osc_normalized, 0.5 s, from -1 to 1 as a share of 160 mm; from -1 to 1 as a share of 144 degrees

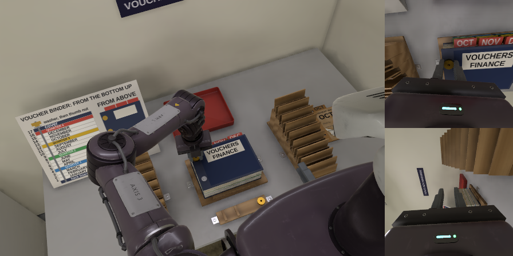R 345 -200 137, 100 0 0, 0 -6 -100, 25. L 527 91 107, 1 0 -100, -16 -99 0, 23. Base. Camera 6 198 1034, 56 -12 -82, -33 -94 -9

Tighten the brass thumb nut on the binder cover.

[0.000, 0.000, 0.000, 0.000, 0.000, 0.000, 0.54, 0.000, 0.000, 0.000, 0.003, 0.001, -0.391, 0.69, 0.000, 0.000, 0.000]
